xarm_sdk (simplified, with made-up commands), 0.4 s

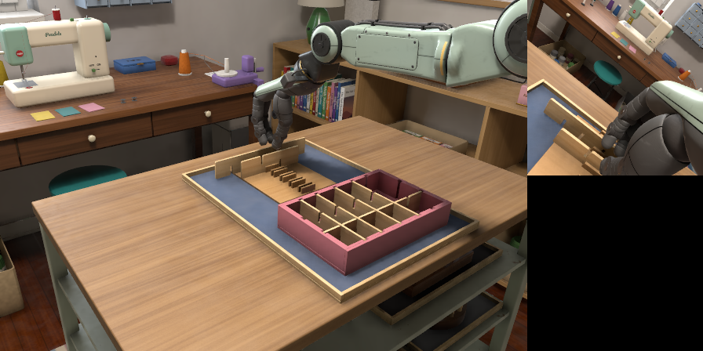R 803 -52 948, 7 0 -100, 99 -11 7, 10, tips 19 42 149, 31 70 150, 8 71 150, -14 48 80. Base. Camera 162 653 1330, 61 -65 -44, -72 -69 2
arm.set_servo_cartesian([802.9, -52.0, 948.4, 176.0, -0.4, 83.9])
arm.set_gripper_position(74)
arm.move_thumb(19.3, 41.5, 148.7)
arm.move_index(30.8, 70.4, 150.1)
arm.move_middle(8.3, 70.8, 149.7)
arm.move_ring(-13.5, 48.4, 79.7)
base.move(0.0, 0.0, 0.0)

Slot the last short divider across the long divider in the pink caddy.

arm.set_servo_cartesian([812.4, -55.5, 948.6, 175.7, -0.1, 80.4])
arm.set_gripper_position(72)
arm.move_thumb(19.4, 41.3, 148.7)
arm.move_index(30.8, 70.3, 150.1)
arm.move_middle(8.3, 70.9, 149.7)
arm.move_ring(-13.6, 47.9, 79.5)
base.move(-0.1, 0.0, 0.0)
